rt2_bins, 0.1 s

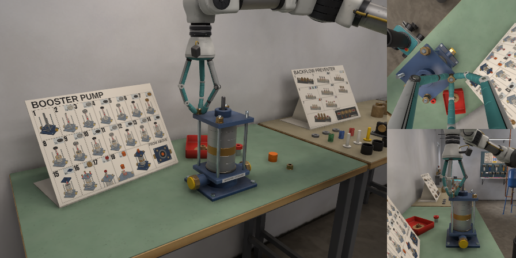R 540 253 231, 0 0 -100, 97 23 0, 14, tips 0 -14 198, 11 6 199, -12 6 199. Camera -149 811 458, 75 -58 -31, -61 -79 1

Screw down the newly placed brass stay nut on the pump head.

0 128 128 128 128 128 85 255 128 129 127 126 127 127 130 127 127
